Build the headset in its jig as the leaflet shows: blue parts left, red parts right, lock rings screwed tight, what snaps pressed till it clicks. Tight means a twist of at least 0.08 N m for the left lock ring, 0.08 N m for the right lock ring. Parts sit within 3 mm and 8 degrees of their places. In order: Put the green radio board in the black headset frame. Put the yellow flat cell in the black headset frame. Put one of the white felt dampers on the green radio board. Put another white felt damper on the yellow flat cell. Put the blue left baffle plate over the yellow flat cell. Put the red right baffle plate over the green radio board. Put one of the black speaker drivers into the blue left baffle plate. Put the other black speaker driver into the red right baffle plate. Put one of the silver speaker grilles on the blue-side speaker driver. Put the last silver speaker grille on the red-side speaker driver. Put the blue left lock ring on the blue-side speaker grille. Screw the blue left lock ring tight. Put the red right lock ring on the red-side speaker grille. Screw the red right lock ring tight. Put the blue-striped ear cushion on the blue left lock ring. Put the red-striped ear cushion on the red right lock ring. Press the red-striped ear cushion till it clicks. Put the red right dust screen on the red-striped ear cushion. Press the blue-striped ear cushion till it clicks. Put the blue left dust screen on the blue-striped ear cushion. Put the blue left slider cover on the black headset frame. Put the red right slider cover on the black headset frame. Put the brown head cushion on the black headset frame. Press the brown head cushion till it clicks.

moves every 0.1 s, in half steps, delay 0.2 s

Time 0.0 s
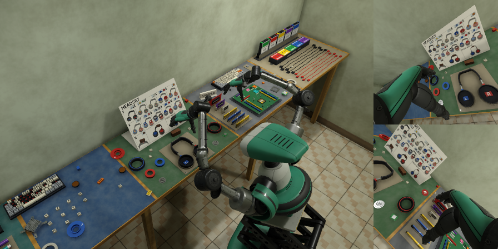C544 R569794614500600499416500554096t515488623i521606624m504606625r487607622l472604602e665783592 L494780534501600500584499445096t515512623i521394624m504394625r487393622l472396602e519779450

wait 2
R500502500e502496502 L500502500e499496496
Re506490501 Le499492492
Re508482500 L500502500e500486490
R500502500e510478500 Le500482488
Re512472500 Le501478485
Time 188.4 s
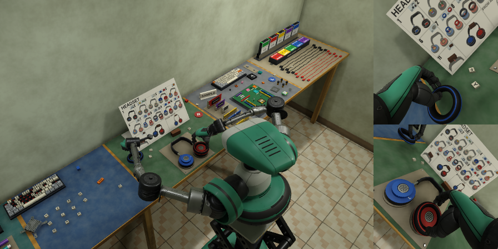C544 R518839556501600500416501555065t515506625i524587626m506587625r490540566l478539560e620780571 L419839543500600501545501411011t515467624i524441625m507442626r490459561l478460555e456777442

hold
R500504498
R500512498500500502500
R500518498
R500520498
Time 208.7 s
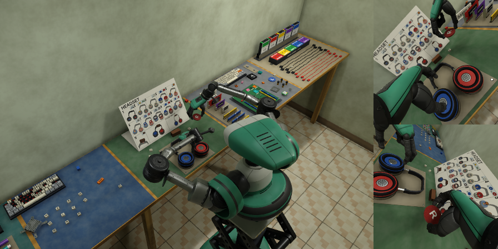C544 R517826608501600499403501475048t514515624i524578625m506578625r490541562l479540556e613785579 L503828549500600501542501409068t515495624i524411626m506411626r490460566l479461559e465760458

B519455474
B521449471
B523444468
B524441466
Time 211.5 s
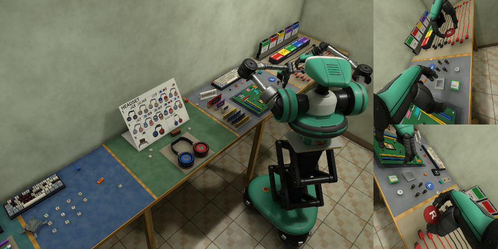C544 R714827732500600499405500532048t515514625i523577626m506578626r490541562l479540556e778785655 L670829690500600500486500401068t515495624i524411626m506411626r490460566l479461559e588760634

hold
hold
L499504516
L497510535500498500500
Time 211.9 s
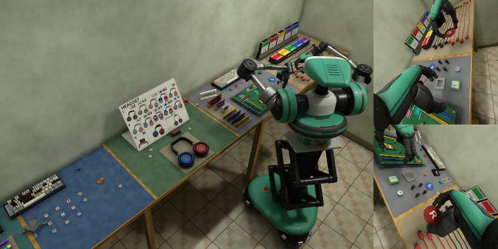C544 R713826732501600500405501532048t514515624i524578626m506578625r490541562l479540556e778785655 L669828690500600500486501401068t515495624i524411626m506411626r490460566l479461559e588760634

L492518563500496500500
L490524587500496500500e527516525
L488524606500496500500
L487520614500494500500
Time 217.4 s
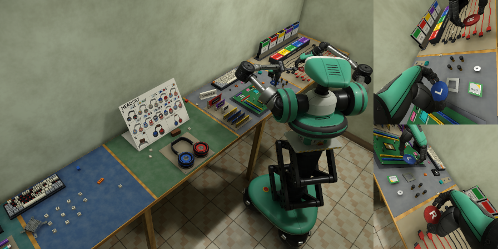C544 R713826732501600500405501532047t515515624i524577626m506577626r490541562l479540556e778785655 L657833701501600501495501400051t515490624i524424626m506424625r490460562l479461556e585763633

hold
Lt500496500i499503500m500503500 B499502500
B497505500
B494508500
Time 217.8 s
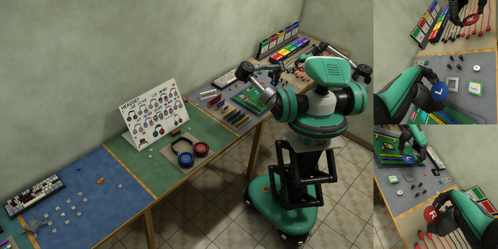C544 R713826732501600500405501532047t515515624i524577626m506577626r490541562l479540556e778785655 L657833702500600500495500400051t515490624i524424626m506424625r490460562l479461556e585763633

B492511500
B490514500
B488517500
B486520500
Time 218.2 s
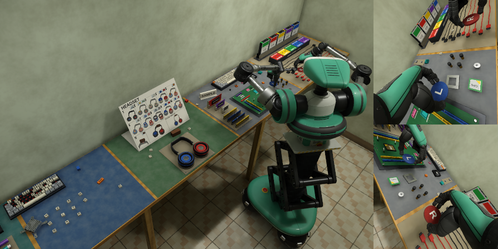C544 R710826729500600499405501532047t515515624i524577626m506577626r490541562l479540556e774785652 L654833699500600500495500400050t515490624i523425626m506425626r490460562l479461556e581763629

B484523501
B482527501
B480529500
B478532500
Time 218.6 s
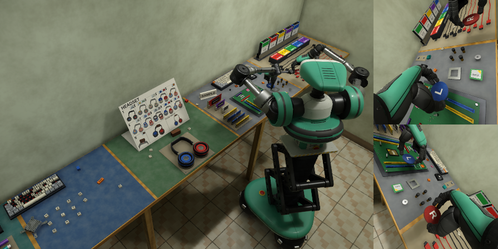C544 R702827722500600499405501532047t515515624i524577626m506577626r490541562l479540556e765785644 L646834692500600500495500400050t515490624i523425626m506425626r490460562l479461556e572764622

B476534500
B474537501
B473539500
B472541501
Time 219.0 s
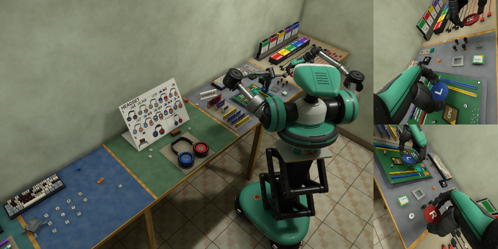C544 R690827711500600499405501532047t515515624i524577626m506577626r490541562l479540556e752785633 L634833681500600500495500400049t515490624i523425626m506425626r490460562l479461556e559764610

B470543500
B469545501
B468547500
B467549501
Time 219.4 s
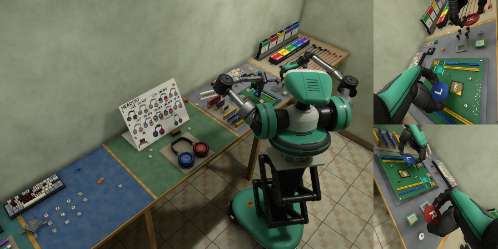C544 R674827698501600499405501531047t515515624i524577626m506577626r490541562l479540556e736785619 L618834667500600500495500400049t515490624i523425626m506425626r490460562l479461556e543764596

B465550500
B465550501
B464551500
B464552501
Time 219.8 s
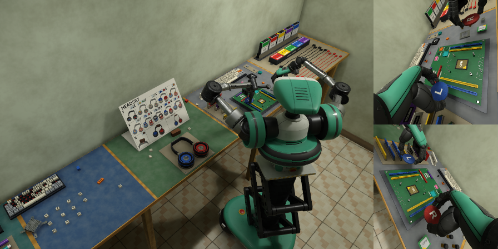C544 R655826681501600499405501531047t515515624i524577626m506577626r490541562l479540556e718785602 L599834650500600500495500400049t515490624i523425626m506425626r490460562l479461556e525764579

B464553500
B464553501
B463553501
Lt499495500i501503500 B463552501
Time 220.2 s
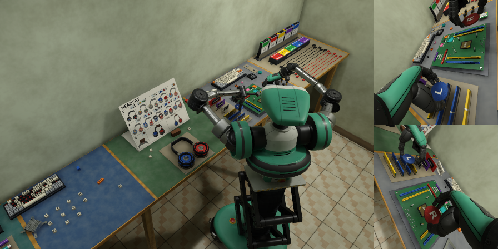C544 R635826664501600500405501531047t515515624i524577626m506577626r490541562l479540556e698785585 L580833633500600500495500400049t515490624i523425626m506425626r490460562l479461556e505764562

B464552500
B464552500
B465551500
B465550501
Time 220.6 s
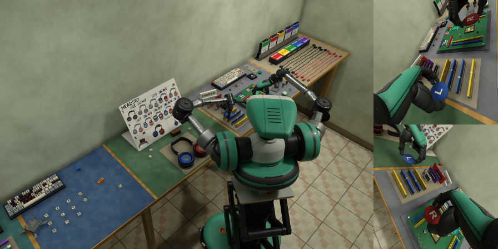C544 R615826646501600500405501531047t515515624i524577626m506577626r490541562l479540556e678785567 L560833615500600500495500400048t514489624i524426626m506425626r490460562l479461556e485764544

B466549501
B467548501
Lt502496500i499502499m500503499 B468546500
B469544500
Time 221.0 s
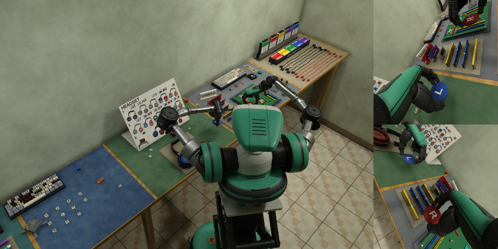C544 R596826629501600500405501531047t515515624i524577626m506577626r490541562l479540556e659785551 L541833598500600500496500400048t514489624i524426626m506425626r490460562l479461556e467764527

B471542500
B472541501
B473539501
B475536501
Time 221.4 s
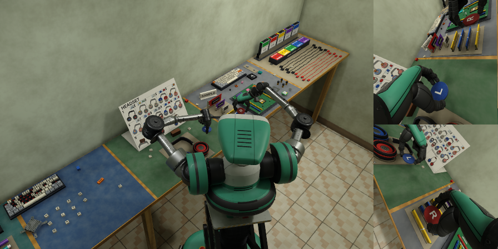C544 R580826614501600500405501531047t515515624i524577626m506577626r490541562l479540556e643785536 L524833583500600500496500400048t515489625i524426625m506426625r490460562l479461556e451764512

B477533500
B479531500
B481528500
B483525500
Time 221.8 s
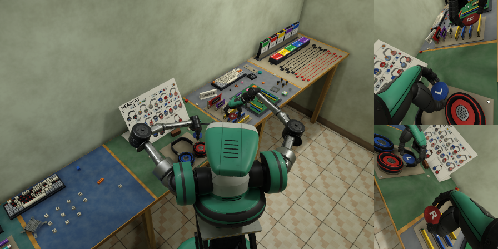C544 R566826602501600500405501531047t515515624i524577626m506577626r490541562l479540556e630785525 L511833571501600500496500400048t516489625i524426625m506426625r490460562l479461556e438764500

Lt499495500m500501500 B484522500
B486519500
B489516501
B491513500
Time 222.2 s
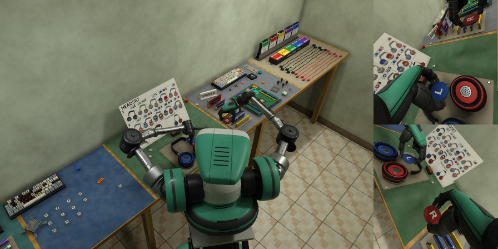C544 R557826594501600500405501531047t515515624i524577626m506577626r490541562l479540556e622785517 L502833563501600500496500400047t515489625i524426625m506426625r490460562l479461556e429764493

B493510500
B496507500
hold
hold
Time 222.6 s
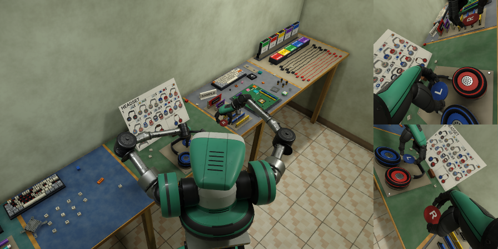C544 R552826590501600500405501530047t515515624i524577626m506577626r490541562l479540556e618785514 L497833559500600500496500400047t514488625i524426625m506426625r490460562l479461556e425764489

hold
hold
L500498498
hold
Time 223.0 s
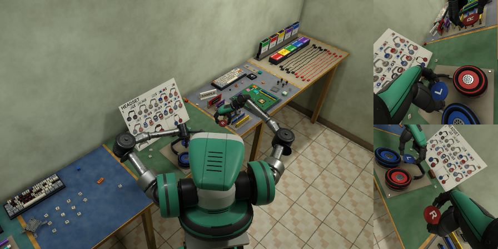C544 R552827590501600499405501530047t515515624i524577626m506577626r490541562l479540556e618785514 L497834559500600500496500400047t514488625i524426625m506426625r490460562l479461556e425764489

hold
hold
L497500484
L491500463500502500500
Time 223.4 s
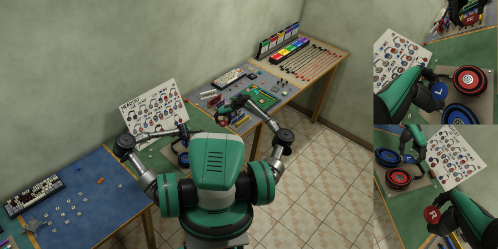C544 R552826590501600500405501530047t515515624i524577626m506577626r490541562l479540556e618785514 L497833558500600500496500400047t514488625i524426625m506426625r490460562l479461556e425763489

L484500438
L481502420498504498500
L484502428e466498462
L490502449
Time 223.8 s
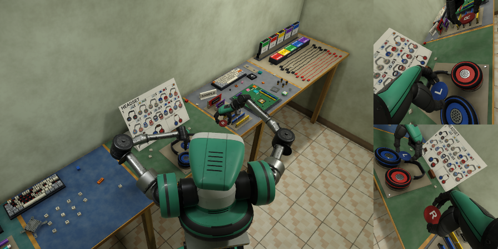C544 R552826590500600499405501530047t515515624i524577626m506577626r490541562l479540556e618785514 L495833550501600500495500400047t514488625i524426625m506426625r490460562l479461556e418764483

L495500474t501496500
hold
L500500500500502500500
hold
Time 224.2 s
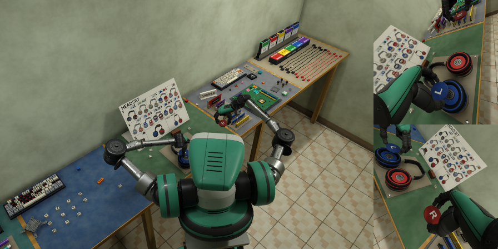C544 R552826590501600500405501530047t515515624i524577626m506577626r490541562l479540556e618785514 L493834540501600500494500400047t515488625i524426625m506426625r490460562l479461556e415764479

hold
L506506497
L511516492
L516526489
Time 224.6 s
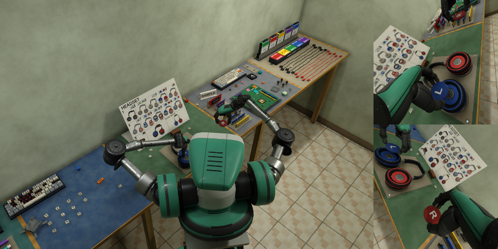C544 R552826590501600500405501530047t515515624i524577626m506577626r490541562l479540556e618785514 L493834541501600500493500400047t515488625i524426625m506426625r490460562l479461556e415764479

L516532489
L511526494
L504518497
L500508500
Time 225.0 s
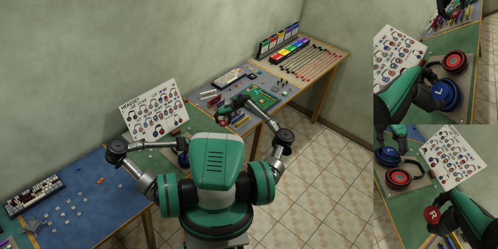C544 R552826590501600500405501530047t515515624i524577626m506577626r490541562l479540556e618785514 L496839539501600500493500400047t515488625i524426625m506426625r490460562l479461556e417766483

hold
hold
hold
L500498498t500498500i500501500m500501500
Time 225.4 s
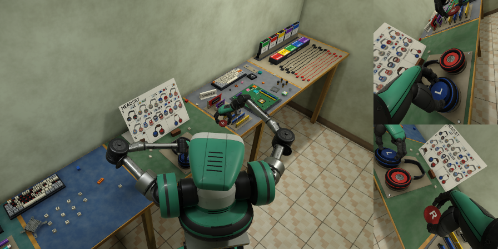C544 R552826590501600500405501530047t515515624i524577626m506577626r490541562l479540556e618785514 L496841538501600500493500400047t515488625i524426625m506426626r490460562l479461556e417767483

Lt499500500i500501500m500501500
Lt500501500i500499500m500499500
L500498500t500502500i500498500m500498500
Lt500502500i500497500m500497500
Lt500503500i500497500m500497500
Lt500505500i500491500m500491500r500500501l500500501
L500498500t500503500r500500502l500500502
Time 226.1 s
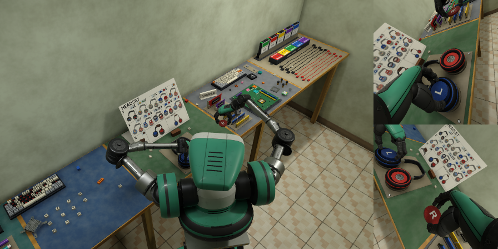C544 R552826590501600500405501530047t515515624i524577626m506577626r490541562l479540556e618785514 L496841539501600500493500400053t515491625i524423625m506423626r490460562l479461556e417767483

L496488499t501500500
L492478500t500498500m500496500r500500502l500500502
L486472501i500499500m500499500r500500502
L484474501e490486481
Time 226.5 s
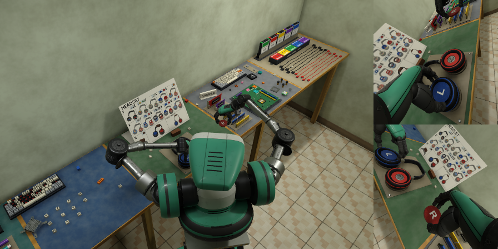C544 R552826590501600500405501530047t515515624i524577626m506577626r490541562l479540556e618785514 L495839539501600500493500400062t515493625i524415625m506415626r490460564l478461559e416766482

L488482500
hold
L500500500500500502500
hold
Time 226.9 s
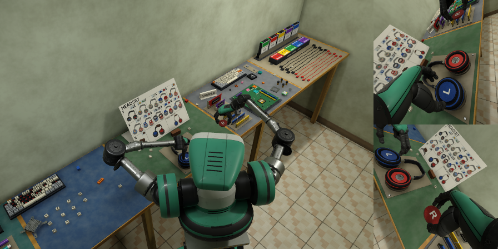C544 R552826590501600500405501530047t515515624i524577626m506577626r490541562l479540556e618785514 L493835539501600500493500400062t515492625i524415625m506415626r490460566l478461559e415764479

hold
R490500490 L484500499500494498500t500499500i500503500m500503500
R476504478 L463502497502486498500t500493500i500508500m500509500
R456508462 L431502493502472498500t500490500i500512500m500512500
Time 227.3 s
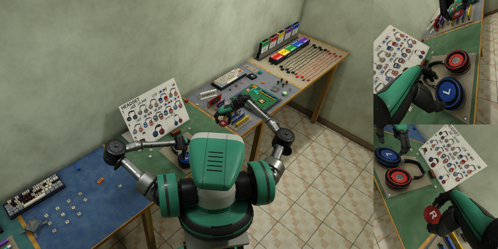C544 R552826589500600500405501530047t515515624i524577626m506577626r490541562l479540556e618785514 L492835539501600500494500400061t515492625i524415625m506415626r490460566l478461559e415764478

R439512448502500500500 L408504489501460496500t500490500i500512500m500512500
R429514438 L392502488501454496500t500490500i500505500m500506500e456522431
R427516435502502502500 L386504489501452496500t500492500i500505500m500505500e460526428
R427516435 L382502490504450497500t500498499m500503499r500500499e466528427
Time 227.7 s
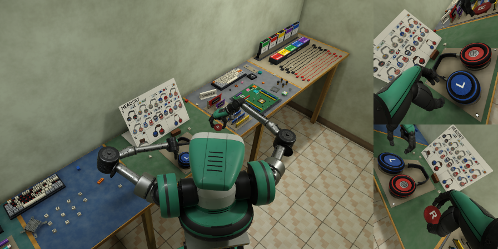C544 R540829580501600500405501530047t515515624i524577626m506577626r490541562l479540556e620786513 L475836537504600501519501402037t515481625i524428625m506428626r490460566l478461559e406769467

R425514435 L382502490504450497500t500499500i500502500m500503500r499500500e472530430
R427516437502500502500 L384502489504450497500t500498500i500501500m500502500
R432512442e485492509 L382502490504450497500t500496500i500501500m500501500r500500499l501500499
R449510455 L382504488504450499500t500499500r500500501l501500500
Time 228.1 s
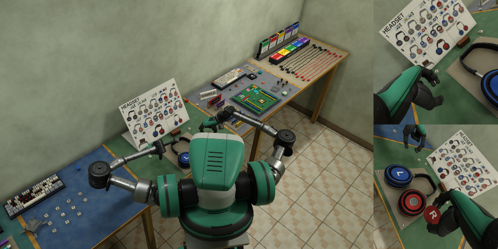C544 R525832566500600502405499531047t515515624i524577626m506577626r490541562l479540556e619786513 L450837535505600505552502415030t515477625i524431625m506432625r490460566l478461559e400775452

R466506470 L382502490504450499500t500499500
R485504487 L384502489504450499500m500499500r500500501
R495502495t501504500 L384502489504450499500
L384504489504450501500
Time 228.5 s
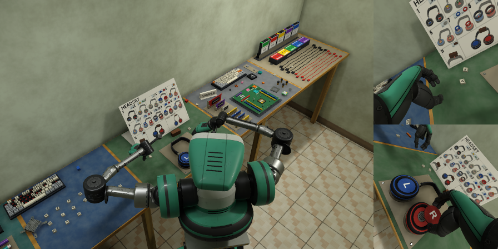C544 R517834559500600502405499531047t515515624i524577626m506577626r490541562l479540556e616785515 L426837533504599510579503439028t515475625i524432625m506432625r490460566l479461559e397782440

L384504489504450501500
L386504491504450501500
L384502491504450501500
L384502489504450501500
